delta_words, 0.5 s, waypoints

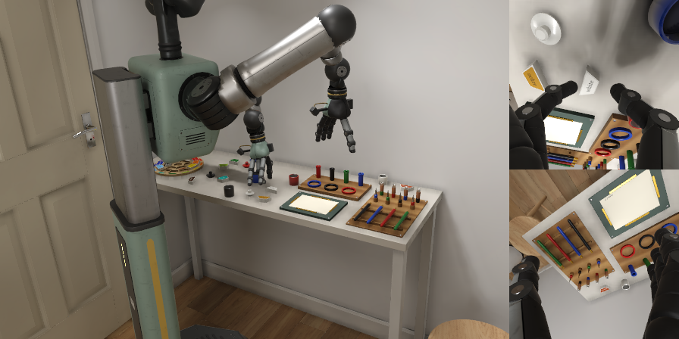R 236 523 1488, 0 100 0, -48 0 88, 126, tips 0 -75 145, 23 74 147, 0 74 147, -23 74 147. L 1 743 1739, 16 98 -15, 41 7 91, 38, tips 0 28 145, 23 -102 129, 0 -27 147, -23 -102 129. Base. Camera 797, -2 38 93, 100 6 0

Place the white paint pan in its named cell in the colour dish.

R right 0 tipaway 0i500500500m500500500r500500500 L right 19 down 13 near 20 cw 11 close 1t500500500i500500500m500500500r500501501 B499500500
